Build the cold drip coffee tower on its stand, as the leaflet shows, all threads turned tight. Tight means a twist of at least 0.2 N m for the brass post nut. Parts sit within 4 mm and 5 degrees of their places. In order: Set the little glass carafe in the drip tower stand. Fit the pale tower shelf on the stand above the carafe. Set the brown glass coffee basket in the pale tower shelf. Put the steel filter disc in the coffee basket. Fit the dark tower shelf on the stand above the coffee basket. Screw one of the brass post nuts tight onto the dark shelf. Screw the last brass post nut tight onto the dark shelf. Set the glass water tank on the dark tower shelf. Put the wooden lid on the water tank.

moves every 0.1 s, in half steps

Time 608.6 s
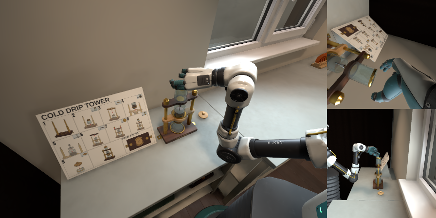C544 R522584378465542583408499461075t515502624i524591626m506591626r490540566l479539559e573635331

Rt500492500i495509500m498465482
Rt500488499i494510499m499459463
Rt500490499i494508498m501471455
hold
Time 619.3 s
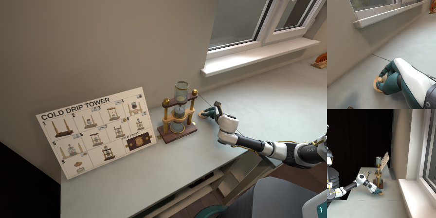C544 R564660407440563549564500577004t515533624i516560626m506544565r490541557l479540552e647647330

R501496498
hold
Rm500501499r500501499l500501499
hold
hold
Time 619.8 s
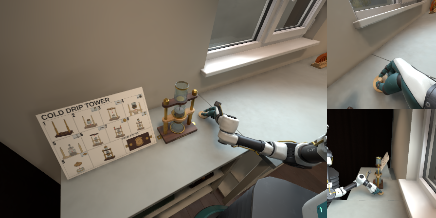C544 R565660407440563549564500577004t515533624i516560626m506545562r490542556l478542551e647646330

R499476498
R498452499500498500500
R489424499500494500500
R479408500500492500500
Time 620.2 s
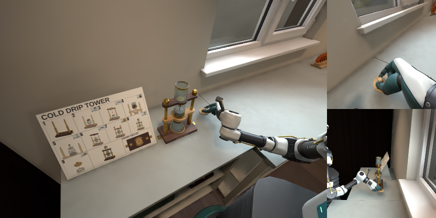C544 R564650407439563548562500579005t515533624i516560626m506545562r490542556l478542551e648644334

R466392500500486500500
R458384500500482500500
R452380500502480499500
R449378498502480499500
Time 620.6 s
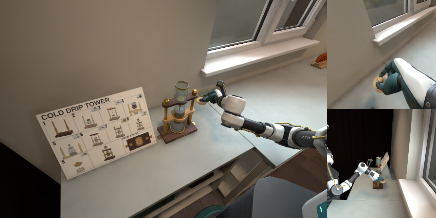C544 R556629408434563541553500585004t515533624i516560626m506545562r490542556l478542551e644637347

R449378498500478500500
R451380498500478500500
R452380500500480500500
R451378498500480500500
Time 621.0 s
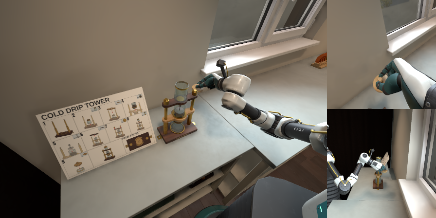C544 R546606408429563531540500592004t515533624i516560626m506545562r490542556l478542551e631631358

R448378495500478500500
R447380489502474499500
R446384479501470502500
R446392466501466502500
